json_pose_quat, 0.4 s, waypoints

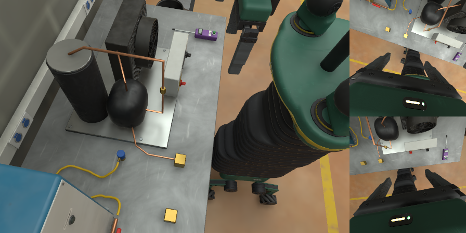R 430 -132 654, 0 0 -100, 0 -100 0, 110. L 416 174 704, 0 0 -100, 0 -100 0, 110. Camera 539 575 1097, -1 -48 -88, -100 -7 5
{"right": {"position": [0.430, -0.132, 0.654], "rotation": [0.000, 1.000, 0.000, -0.001], "gripper": 0.110}, "left": {"position": [0.416, 0.174, 0.704], "rotation": [0.000, 1.000, 0.000, -0.001], "gripper": 0.110}}

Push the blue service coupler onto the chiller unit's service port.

{"right": {"position": [0.430, -0.132, 0.558]}, "left": {"position": [0.416, 0.174, 0.607]}}
